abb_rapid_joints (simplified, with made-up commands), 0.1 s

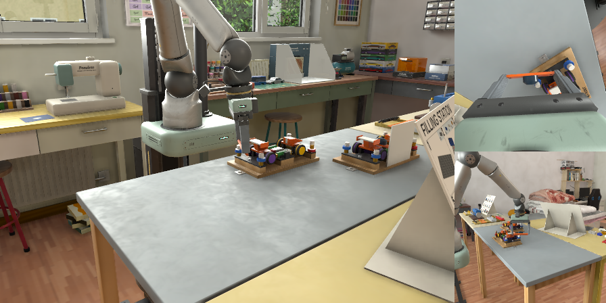R joints 51 26 49 118 -22 44 -49, 477 -61 104, 5 7 -100, -87 50 -1, 99. Torso joints 464. Camera 1189 -623 373, -77 56 -31, 58 81 0
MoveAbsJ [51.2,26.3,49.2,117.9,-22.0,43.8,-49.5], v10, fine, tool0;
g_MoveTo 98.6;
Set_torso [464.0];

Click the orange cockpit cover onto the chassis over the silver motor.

MoveAbsJ [58.3,26.1,57.9,121.1,-15.6,40.5,-57.8], v400, fine, tool0;
g_MoveTo 88.6;
Set_torso [464.9];
